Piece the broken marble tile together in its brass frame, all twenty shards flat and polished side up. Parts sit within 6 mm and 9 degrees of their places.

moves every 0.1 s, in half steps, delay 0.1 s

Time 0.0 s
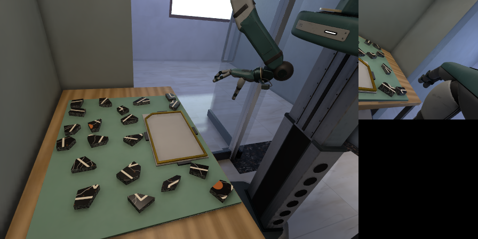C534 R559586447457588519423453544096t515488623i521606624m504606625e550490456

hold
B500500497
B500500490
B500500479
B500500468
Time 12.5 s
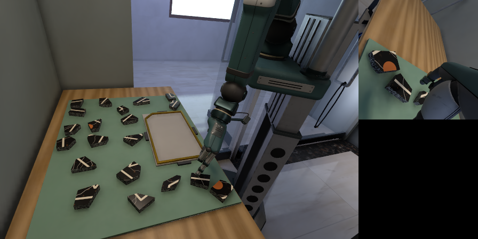C534 R527610357472596508472500404072t515488623i516605624m506544574e554472392

R501506488500496502500t500513501i500488501
R501506486500496502500t500513500i500487500
R501506486500496500500t500512500i500487500
R502508484500496500500t500504500i500495500
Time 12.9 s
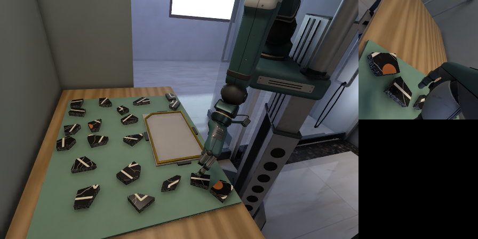C534 R527611355471595507475500403052t515501624i515592625m506544574e555473391

R502508484500496502500t501515500i501485500m500500498
R502510484501494502500t500505500i500495500m500500499
R502510482501494502500t500514499i501486499m500500498
R502510482t499498500i499504500m500500501
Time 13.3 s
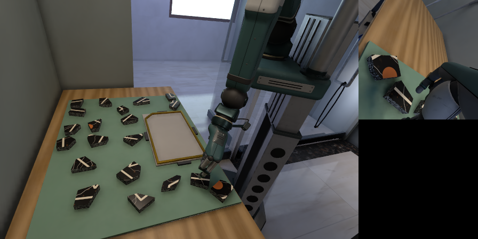C534 R528613351470595507478500402032t516514625i516578625m506544573e555475389

R501510486500496502500
R501512488
R502512490500498500500t500497500
R503512495
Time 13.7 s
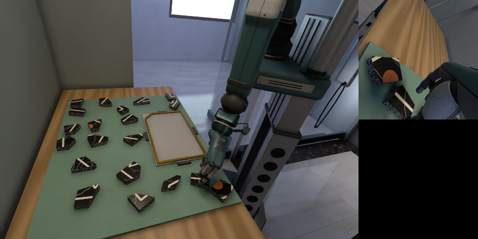C534 R528615348468595506481500402034t515513624i515581625m506544574e555478387

R502510499
R500506500
hold
hold
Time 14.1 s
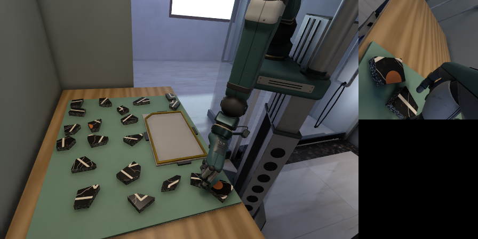C534 R528617347469595506481500402036t515512624i515582625m506544574e555480386

hold
R500506500
R500514500t500506500i500495500
R500516500
R502514500500498502500i500495500
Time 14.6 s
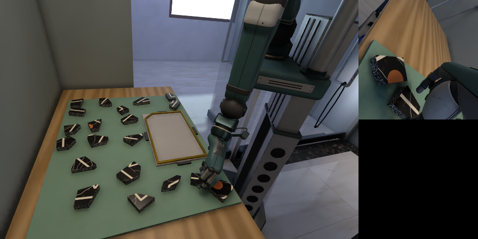C534 R528620347469595506481500402031t515515624i515578625m506544574e554482385

R502508500t500504500i500495500
R500504500500500500500t500504500i500495500
Ri500495500
Rt500504500i500495500
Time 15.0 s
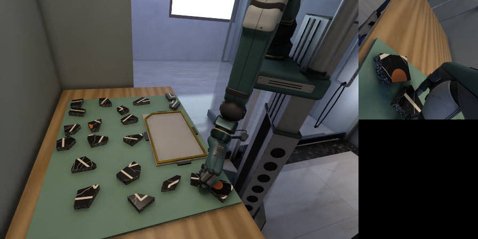C534 R528621347468595506482500402024t515519625i515573626m506544574e554483385

Rt500500499i500499500
Rt500504499i500495499
Rt500508498i501492498m500500497
Rt501511499i502490498
Rm500500497
R498498500499508494500i501490498m500500497
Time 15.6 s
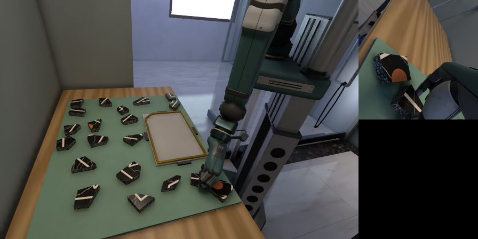C534 R528621347468595506482500402022t515520624i516571625m506544571e554483385

R498498501497516487500t501510498m500500497
R496498501494522482500m500500497
R496498501494526480500m500500497
R496498501493528480500
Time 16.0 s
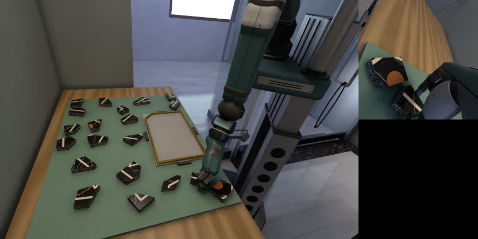C534 R528621347481598507467500406022t515520624i515571625m506544567e553482386

R496498501492530482500m500500497
R496498501490530481500
R496498501490528483500m500500497
R497500503490528483500
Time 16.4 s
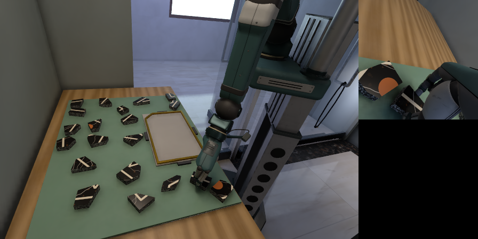C534 R527621347494600503449500414022t515520624i515571625m506544565e552482386

R497500503488528483500
R497500503487530485500m500501499
R497500503487528485500
R499500506485528486500
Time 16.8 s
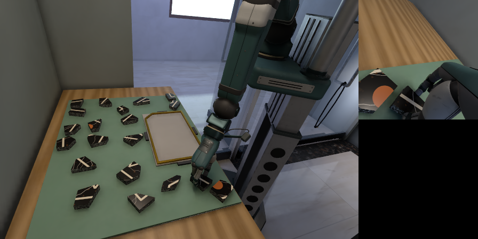C534 R527621347507599493430500429022t515521624i515571625m506545563e551482387

R499500506485528486500
R499500506483528486500
R499500504482528488500
R499502504480528489500
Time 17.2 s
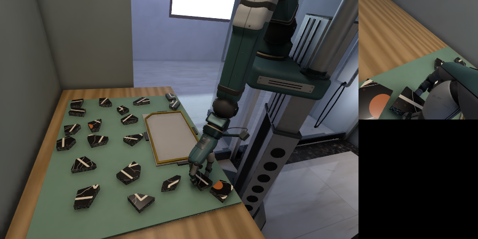C534 R527621348514597480418500443022t515521624i515571625m506545563e550483388

R499502506480526489500
R501502506480526489500
R501502506478524491500
R501502504480522491500
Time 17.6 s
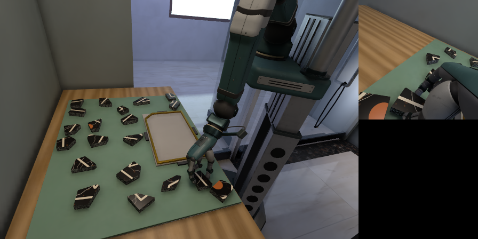C534 R527621348516592463408500460022t515521624i515571625m506545563e548486387

R499498504483518494500
R500476502488510497500
R500454502498502500500
R493448504515488506500
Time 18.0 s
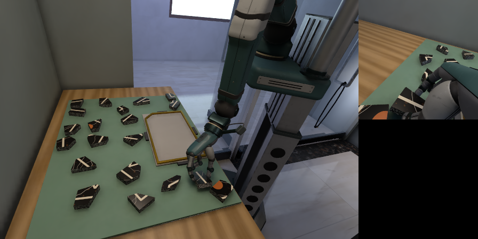C534 R527618348515586452405500470022t515521624i515571625m506545563e547487387

R486452509531476509500
R479466511540466512500
R476480513544458513500
R476488515545454511500
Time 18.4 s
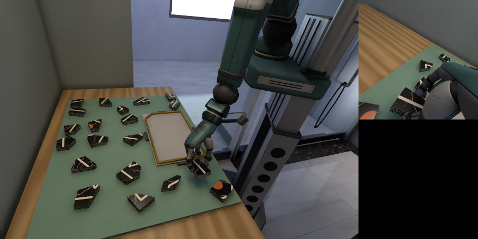C534 R524610351516596476412502452022t515521624i515571625m506545563e550474393

R473490516543452508500
R475492517542450506500
R476494515540448503500
R477498517539446501500
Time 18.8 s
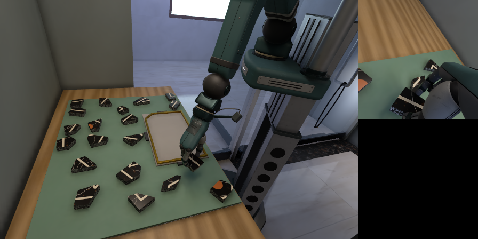C534 R518608356511598517438520424022t515521624i515571625m506545563e550470397

R479500520535446498500
R479498520533444498500
R479498520530444495500
R479502520529444490500
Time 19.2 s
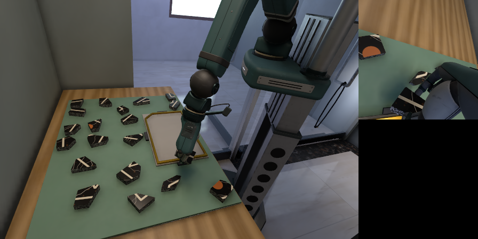C534 R513608361501591541468539414022t515521624i515571625m506545563e549471398

R478502522528442488500
R478502524526440488500
R481502526522440485500
R481502526521442482500
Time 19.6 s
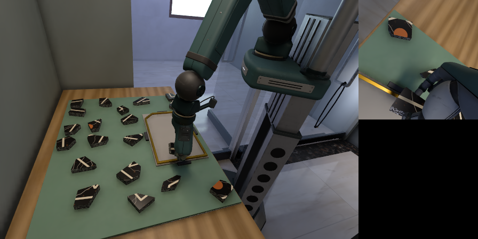C534 R508608366487582556510557419022t515521624i515571625m506545563e545476397

R479502526520442478500
R479504528516442475500
R479502528512442474500
R481502528509442471500
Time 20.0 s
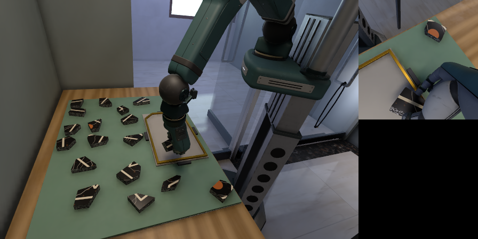C534 R503608373474578557556561444022t515521624i515571625m506545563e540484396

R480502530507444469500
R478504530504446466500
R478504530503446464500
R478504530499448461500
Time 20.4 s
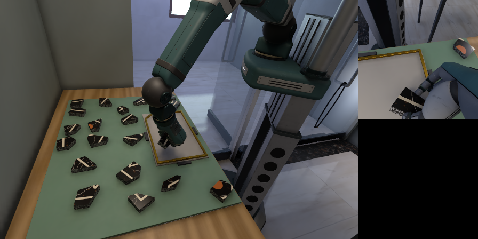C534 R498609379471582550584547472022t515521624i515571625m506545563e536490397

R477506529495450460500
R477508529491452459500
R477512529489458458500
R482520523489468467500
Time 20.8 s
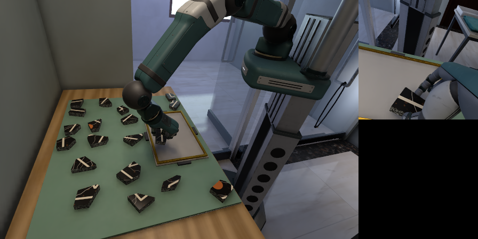C534 R493611385482591537598517504022t515521624i515571625m506545563e530500400

R488526516491478475500
R497518505495488486500
hold
hold
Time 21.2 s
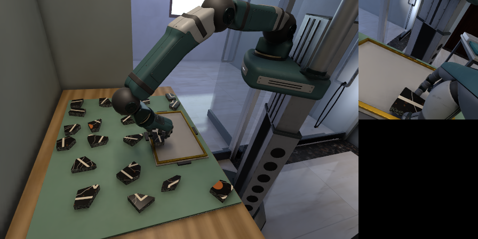C534 R491615388492595530598502518022t515521624i515571625m506545563e526511402

hold
R502504500
R502508500502500499500
R502510500
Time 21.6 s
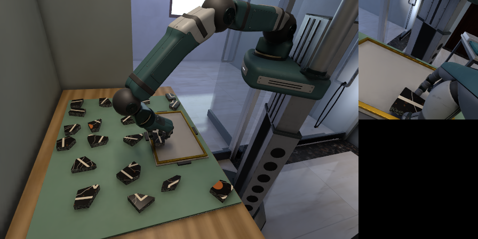C534 R491616388492595530598503518022t515521624i515571625m506545563e526511402

R502510500
R500510500
R500510500
R498508500
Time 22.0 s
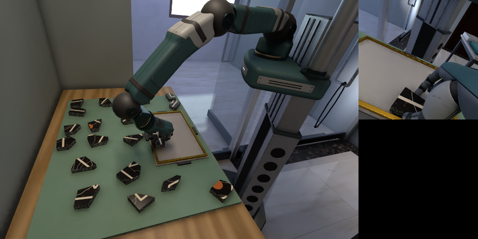C534 R492619388493595531598502518022t515521624i515571625m506545563e526514402

R498504501t500508499i501493499
R498500501t500503500i500497500
Rt500499500i500501500
Rt500497500i500503500
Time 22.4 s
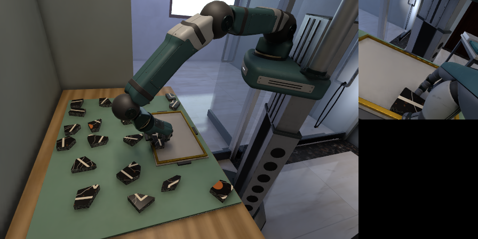C534 R491619388493595531598502518023t515520624i515572625m506545563e526515402

R500500500t500496500i500504500
hold
Ri500503500m500499503
Rm500499506
